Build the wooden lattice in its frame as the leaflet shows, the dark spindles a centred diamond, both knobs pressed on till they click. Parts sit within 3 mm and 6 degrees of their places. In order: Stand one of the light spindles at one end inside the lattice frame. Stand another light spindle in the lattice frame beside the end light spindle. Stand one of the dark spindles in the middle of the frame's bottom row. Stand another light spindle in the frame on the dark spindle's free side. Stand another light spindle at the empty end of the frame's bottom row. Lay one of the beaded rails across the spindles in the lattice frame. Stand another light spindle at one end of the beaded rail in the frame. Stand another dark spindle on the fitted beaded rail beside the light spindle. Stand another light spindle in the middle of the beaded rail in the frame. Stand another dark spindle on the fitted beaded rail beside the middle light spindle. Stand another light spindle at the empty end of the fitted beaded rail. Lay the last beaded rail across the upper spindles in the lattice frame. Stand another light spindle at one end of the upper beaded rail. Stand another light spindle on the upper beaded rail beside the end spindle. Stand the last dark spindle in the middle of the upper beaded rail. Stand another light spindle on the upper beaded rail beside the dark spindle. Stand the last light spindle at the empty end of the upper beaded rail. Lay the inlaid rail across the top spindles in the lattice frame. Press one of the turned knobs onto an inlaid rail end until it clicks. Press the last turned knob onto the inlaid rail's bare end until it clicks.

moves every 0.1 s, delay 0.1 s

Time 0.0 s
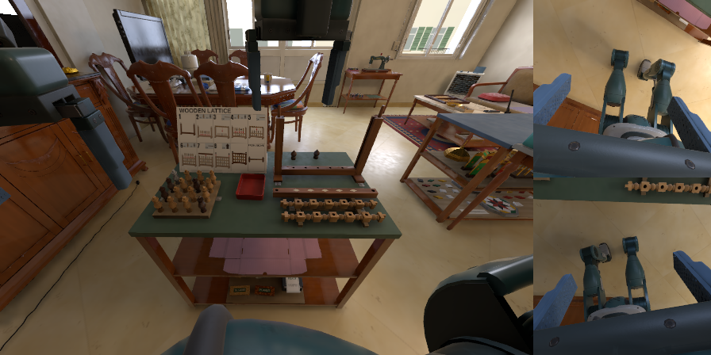C538 R511523324500600499597500525110e577481289 L445535286500600501597500526110e387493238 E486538

hold
R500498500 L500498500
R500493500e500493500 L500493500e500493500
R500487500e500486500 L500487500e500486500
R500481500e500481500 L500481500e500481500
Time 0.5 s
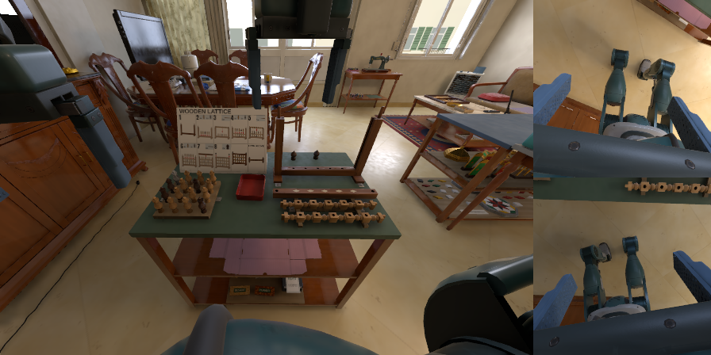C538 R511523324500600499597500525110e576482289 L445535286500600501597500526110e388494237 E486538

R500476500e499479500 L500476500e501479500
R500474500e499478500 L500474500e501478500
R500476500e499478500 L500476500e501478500
R500478500e500479500 L500478500e500479500
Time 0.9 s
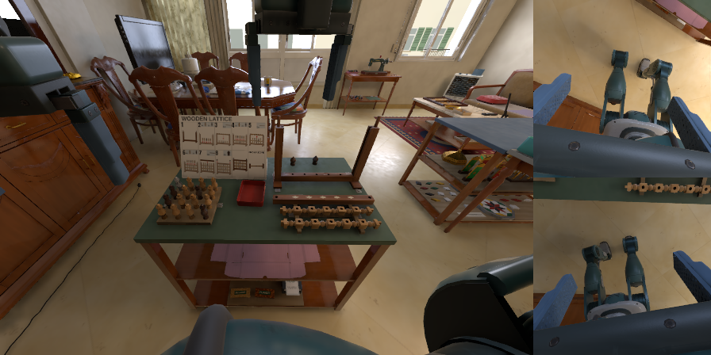C538 R511521325500600499597500525110e576480289 L445533286500600501597500526110e388493237 E486538

R500479500e500479500 L500479500e500479500
R500481500e500479500 L500481500e500480500
R500481500e500480500 L500481500e500480500
R500480500e500480500 L500480500e500480500
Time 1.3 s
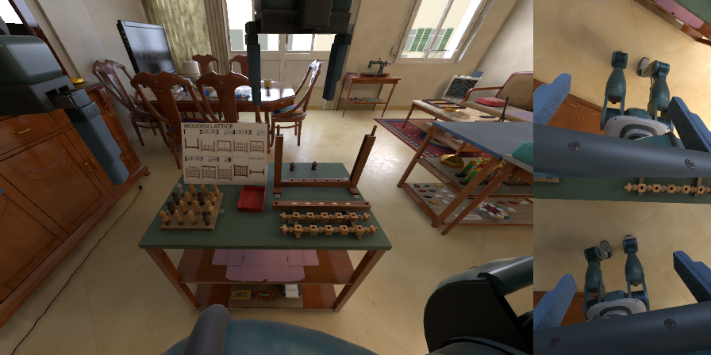C538 R511521325500600499597500525110e576481289 L445533286500600501597500526110e388494237 E486538

R500480500e500480500 L500480500e500480500
R500481500e500480500 L500481500e500480500
R500481500e500480500 L500481500e500480500
R500480500e500480500 L500480500e500480500
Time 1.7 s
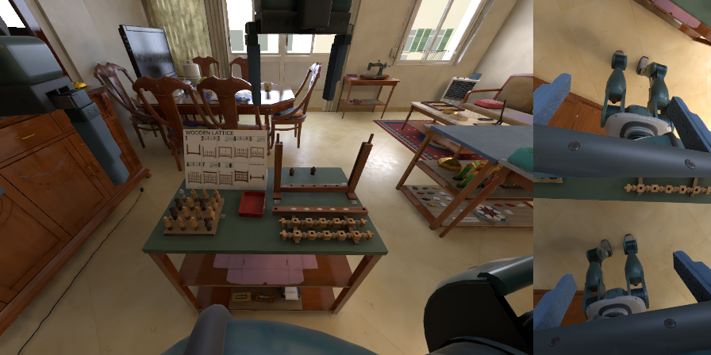C538 R511521325500600499597500525110e576481289 L445533286500600501597500526110e388494237 E486538

R500480500e500480500 L500480500e500480500
R500482500e501480501 L500483500e499481500
R500488500e502482501 L500488500e499483500
R500495500
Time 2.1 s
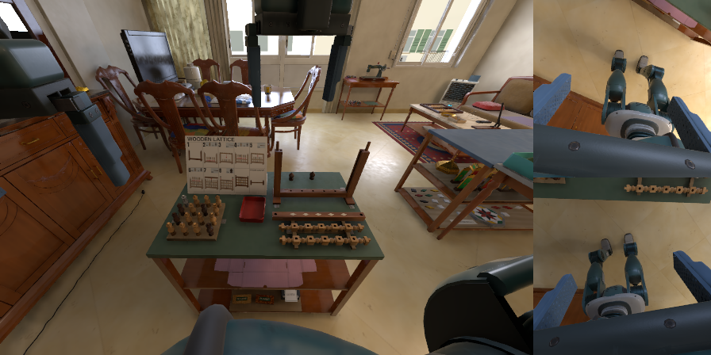C538 R511522324500600499597500525110e576482289 L445534286500600501597500526110e388494237 E486538

R500499500 L500499500
hold
hold
hold
L500499500
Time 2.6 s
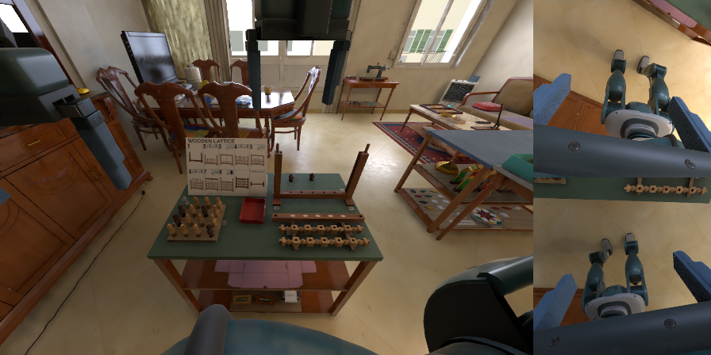C538 R511523324500600499597500525110e577481289 L445535286500600501597500526110e388493237 E486538

B502498495
B506493485
B511488472
B515482461
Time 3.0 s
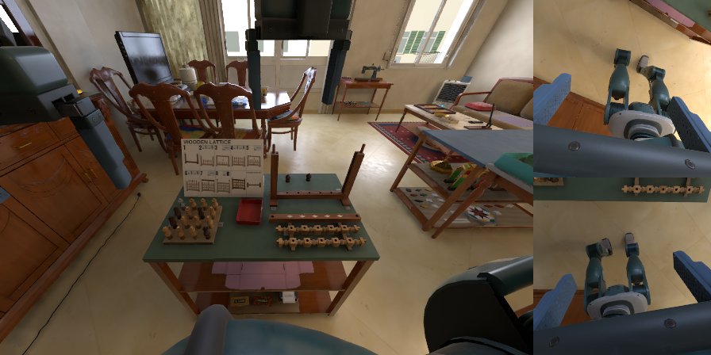C538 R511523324500600500597500525110e576481290 L445535287500600501597499526110e387493236 E486538

B518478451
B521473442
B524470434
B526467428
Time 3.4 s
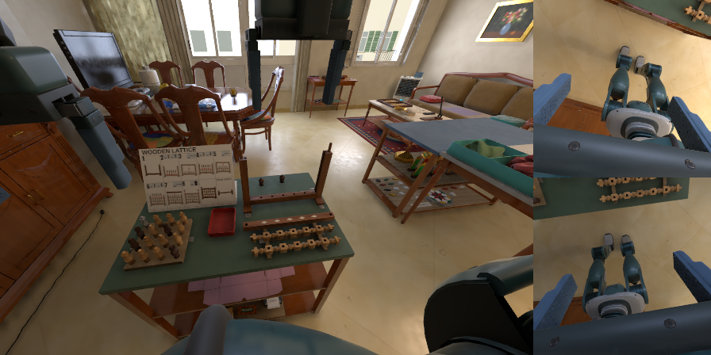C538 R511523324500600500597500525110e574481290 L445535286500600501597499526110e386493233 E486538

B528465423
B528464421
B528464421
B528465423
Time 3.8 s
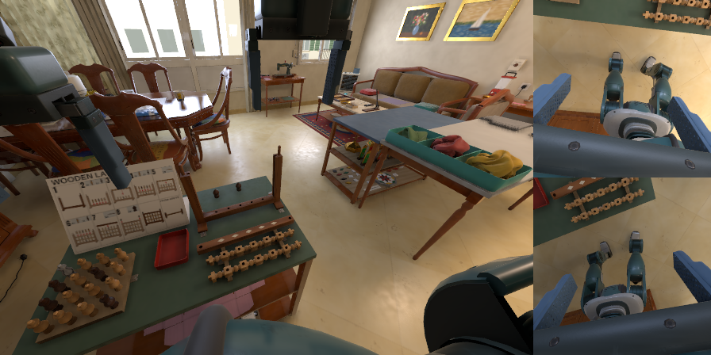C538 R511523324500600499597500525110e573481289 L445535286500600501597500526110e386493232 E486538

B527466426
B525469431
B522472438
B519476447
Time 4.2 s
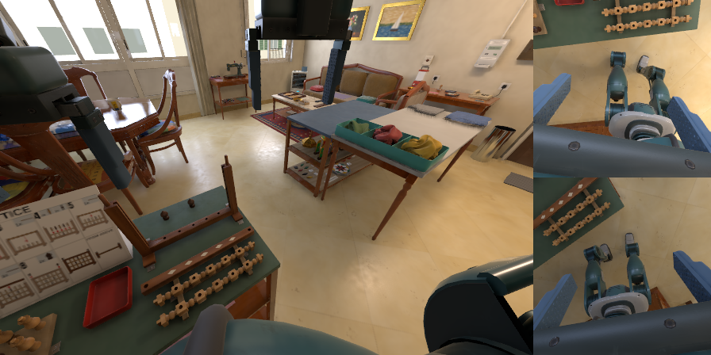C538 R511523324500600499597501525110e574481289 L445535286500600500597500526110e386493233 E486538

B516481457
B512486468
B508491479
B504496490
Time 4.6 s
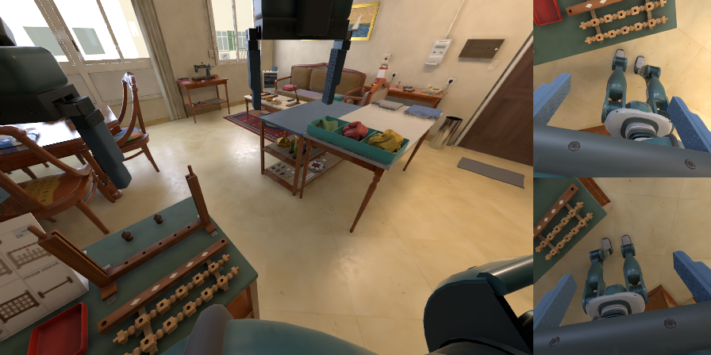C538 R511523324500600499597501525110e575481289 L445535286500600501597500526110e387493236 E486538

hold
hold
hold
hold
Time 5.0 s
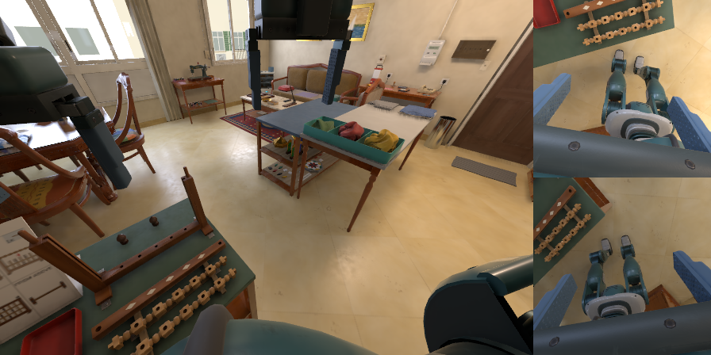C538 R511523324500600499597500525110e577481289 L445535286500600501597500526110e388493238 E486538

hold
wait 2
E507500
E528502
E560504
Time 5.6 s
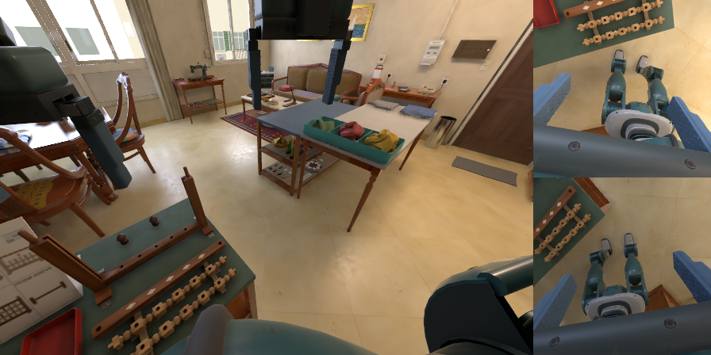C538 R511523324500600499597500525110e577481289 L445535287500600501597500525110e388493238 E486538

E593506
E617507
E625507
E616507
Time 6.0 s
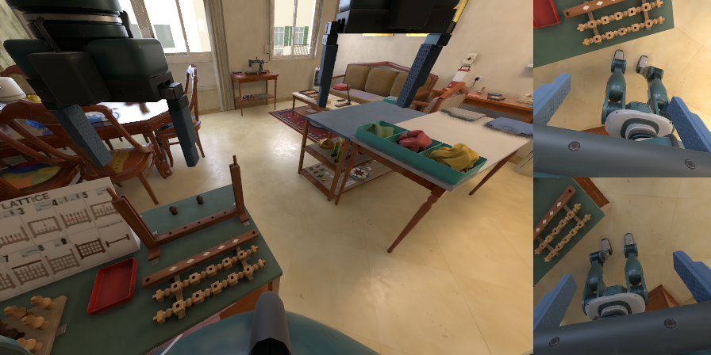C539 R536522319500600499600500499110e590480268 L462534299500600501600500500110e394493267 E501539

E590505
E555503
hold
hold
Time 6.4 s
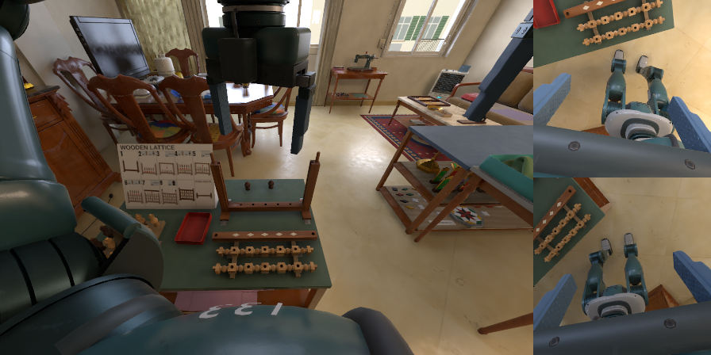C541 R575522292500600500588500452110e598480221 L501534310501600500588500452110e425492313 E529540

hold
hold
hold
hold
L496505501500497500460
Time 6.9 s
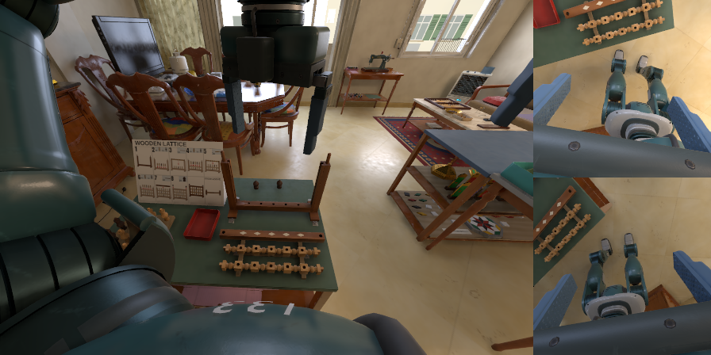C541 R577522289500600500586500449110e598480218 L503534310501600500586500450110e428492316 E531541

L491511503499493500460
L485518506498488500460
L480523508497483500460
L478527508497481500460
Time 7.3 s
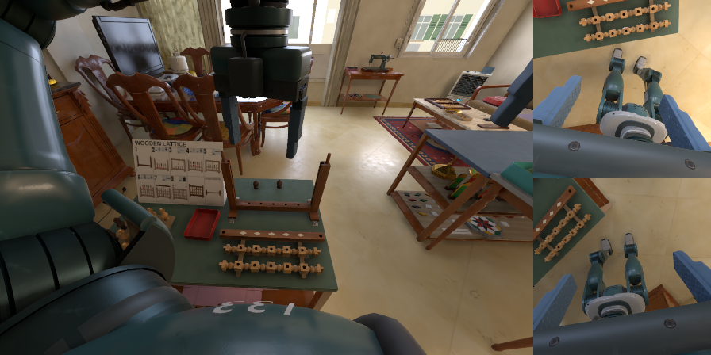C541 R577522289499600500586500449110e598480218 L499539311501600499592499461084e424495316 E531541

L477528508497481500460e474520498
L477527508497481500467
L477526509497481500500
L477527509497481500500
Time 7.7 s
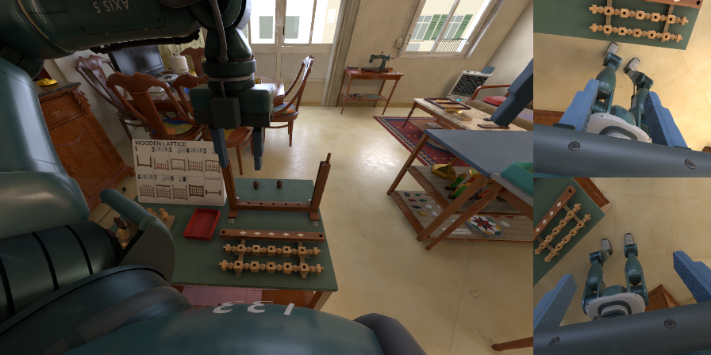C541 R577522289499600500586500449110e598480218 L489551315502600494599497489048e413504316 E531541

L477528509497481500500
L476529509497481500500
L475530509498481501500
L473531509499481502500
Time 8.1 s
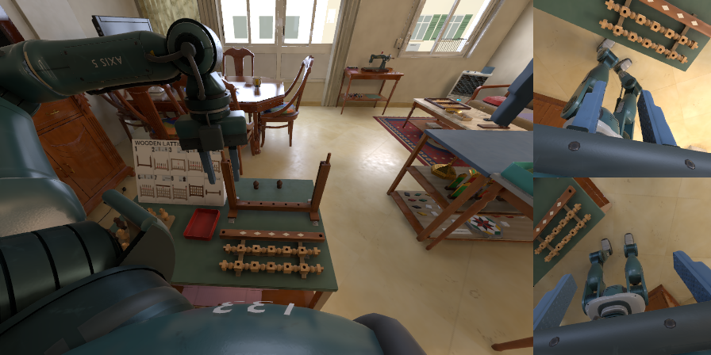C541 R577522289499600500586500449110e598480218 L478563319505599491598497518038e403517314 E531541

L472531509499481502500
L470532510500481502500
L469534510501481503500
L467535510502481504500
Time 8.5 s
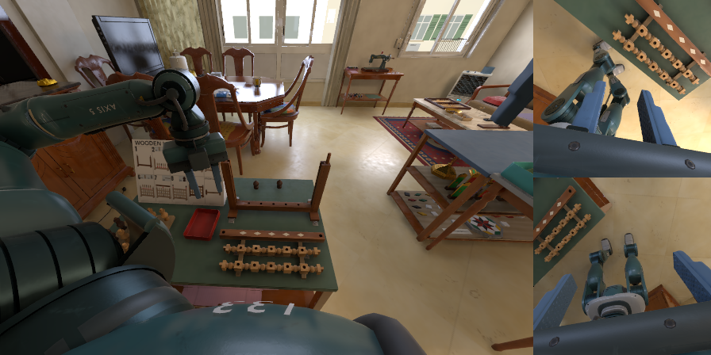C541 R577522289499600500586500449110e598479218 L466577323505599491589500545038e393534308 E531541

L466535510502482505500e484531474
L464536510503482506500e485521471
L462537510503482507500e486515470
L461537510504482507500e488509471
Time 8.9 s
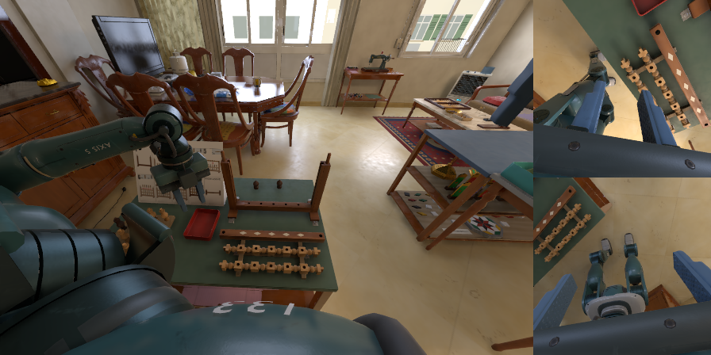C541 R577522289499600500586500449110e598479218 L451593328500600494573504568038e386548297 E531541

L461537510505483508500e489505473
L459537510505483509500e492507476
L459537510506484509500
L458538509506484509500
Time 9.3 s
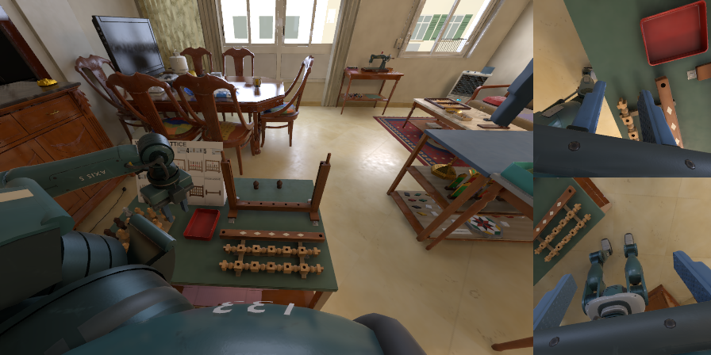C541 R577522289499600500586500449110e598480218 L433609332489599499553506585038e381552285 E531541

L458538509506485510500e496492491
L457537509506485511500e499487501
L457537508506486512500e501482510
L457536508507486512500e503481516
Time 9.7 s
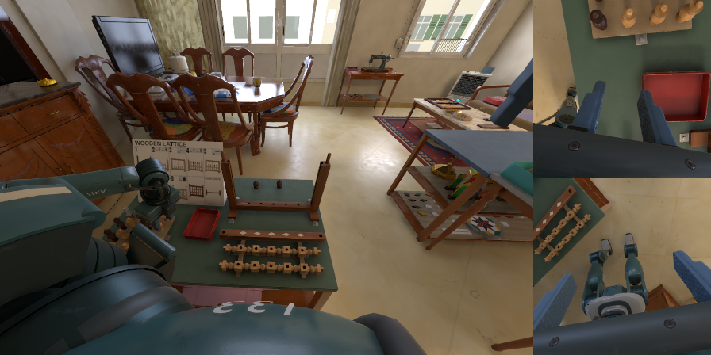C541 R577522289499600500586500449110e598480218 L415626336474596503531505595038e380550281 E531541

L459534508507487511500e506484522
L468526506505490508500e506489520
L479517504503493506500
L490508502502496503500
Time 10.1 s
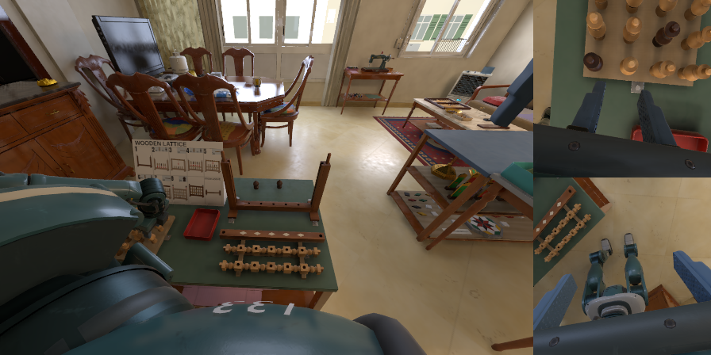C541 R577522289500600500586500449110e598480218 L401638338461592505516501599038e382543289 E531541

hold
hold
L500500500
L499502500
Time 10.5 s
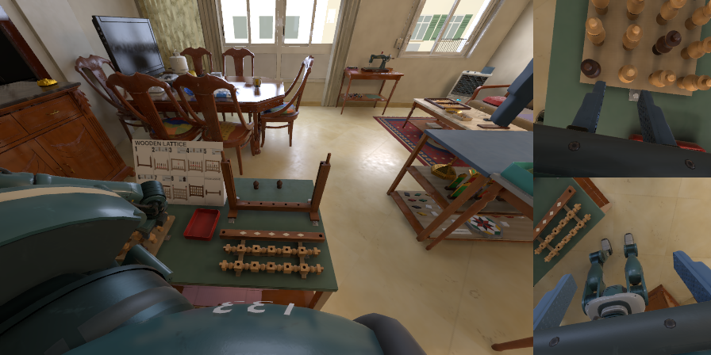C541 R577522289500600500586500449110e598480218 L398640339458591505512500599038e383543291 E531541

L496509502
L492517504
L487527505e509500521
L485533505
